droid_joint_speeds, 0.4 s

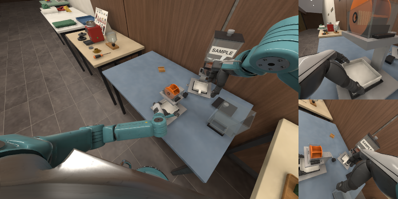R joints 86 38 -63 122 56 -103 71, 481 -140 312, 0 0 -100, 100 0 0, 68, tips 16 5 125, 22 88 126, 4 88 126. L joints 33 13 -68 97 -25 -83 133, 502 24 42, 54 -39 -75, -64 -77 -5, 89, tips 21 6 125, 23 -94 126, 0 -101 125. Torso joints 317. Base. Camera 137 21 586, 60 17 -78, 28 -96 0

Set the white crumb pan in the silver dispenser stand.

[0.00, 0.00, 0.00, 0.00, 0.00, 0.00, 0.00, 0.29, 0.000, 0.000, 0.000, 0.000, 0.000, 0.000, 0.000, 0.000, 0.000, -0.01, 0.00, 0.00, -0.03, -0.01, 0.02, 0.02, 0.09, 0.004, 0.080, -0.005, 0.003, -0.019, -0.002, -0.007, -0.057, 0.002, 0.000, 0.000, 0.000, 0.000]
